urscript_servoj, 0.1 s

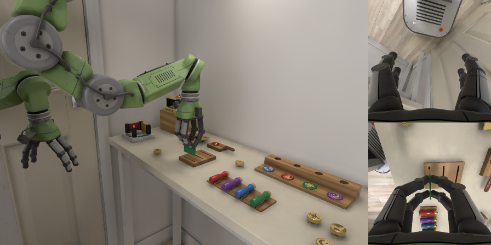R joints 31 -28 65 69 50 -135 52, 385 -378 74, 0 0 -100, 84 -54 0, 0, tips 18 -5 146, 18 7 146, -18 7 145, -18 -5 145. L joints -71 -38 25 119 125 133 122, 168 20 30, 10 3 -99, -19 98 1, 126, tips 18 74 147, 18 -74 147, -18 -74 147, -18 74 147. Torso joints 729. Base. Camera -368 -613 370, 91 31 -27, 32 -95 1
servoj([0.5344, -0.4889, 1.1378, 1.2054, 0.8814, -2.3572, 0.9155]) # right
rq_move(255) # right
set_thumb([0.018, -0.005, 0.146]) # right
set_index([0.018, 0.007, 0.146]) # right
set_middle([-0.018, 0.007, 0.145]) # right
set_ring([-0.018, -0.005, 0.145]) # right
servoj([-1.2454, -0.6709, 0.4312, 2.0845, 2.1786, 2.3203, 2.1218]) # left
rq_move(0) # left
set_thumb([0.018, 0.074, 0.147]) # left
set_index([0.018, -0.074, 0.147]) # left
set_middle([-0.018, -0.074, 0.147]) # left
set_ring([-0.018, 0.074, 0.147]) # left
set_torso([0.729])
set_base([0.000, 0.000, 0.0000])

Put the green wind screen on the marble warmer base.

servoj([0.5198, -0.4857, 1.1383, 1.2039, 0.8797, -2.3609, 0.9095]) # right
set_thumb([0.018, 0.018, 0.131]) # right
set_index([0.018, -0.027, 0.123]) # right
set_middle([-0.018, -0.025, 0.123]) # right
set_ring([-0.018, 0.027, 0.123]) # right
set_base([0.000, 0.000, -0.0001])
